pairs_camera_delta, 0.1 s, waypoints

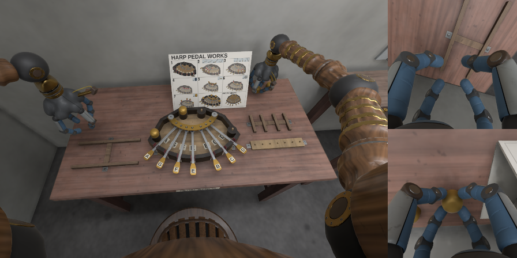R 377 -243 1055, -5 52 85, -75 -58 31, 36, tips 0 -28 178, 28 0 178, 0 28 178, -28 0 179. L -460 -26 743, 0 52 85, 93 30 -19, 53, tips 0 36 179, 36 0 178, 0 -36 179, -36 0 179. Base. Head -4 58. Camera 819, 0 -52 -85

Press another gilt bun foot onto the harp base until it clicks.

R: position x=+23 y=+31 z=-58 rotation rx=+0.2 ry=+0.3 rz=-0.4 grip=-14 thumb thumb_x=+0 thumb_y=+10 thumb_z=-4 index index_x=-14 index_y=+0 index_z=-7 middle middle_x=+0 middle_y=-15 middle_z=-7 ring ring_x=+15 ring_y=+0 ring_z=-7 | L: position x=+1 y=+0 z=-1 rotation rx=+0.1 ry=-0.2 rz=-0.4 grip=-1 thumb thumb_x=+0 thumb_y=-1 thumb_z=+0 index index_x=+1 index_y=+0 index_z=+0 middle middle_x=+0 middle_y=+0 middle_z=-1 ring ring_x=-1 ring_y=+0 ring_z=-1 | base forward=+0 left=+1 turn_left=+0.0 | head pan=-0.3 tilt=+0.1
